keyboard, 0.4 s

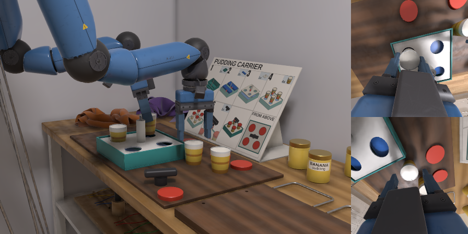R 52 300 1084, 0 100 0, 96 0 29, 68. L -87 281 1225, 24 97 3, 15 0 -99, 51. Base. Camera 393, 0 23 97, 100 0 0

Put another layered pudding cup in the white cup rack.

R> f24 x21 L> d1 f22 z15
